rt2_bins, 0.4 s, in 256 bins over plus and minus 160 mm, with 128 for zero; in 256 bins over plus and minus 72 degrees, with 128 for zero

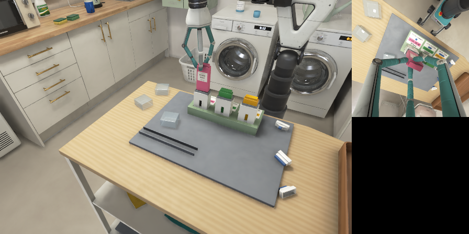R 560 -229 230, -1 9 -100, -7 99 9, 18, tips 0 -13 197, 14 8 198, -15 9 198. Base. Camera 1221 122 601, -63 -45 -64, -56 83 -3

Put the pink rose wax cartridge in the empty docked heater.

0 128 127 123 128 128 128 250 128 127 128 128 129 127 128 129 128 128 128 128
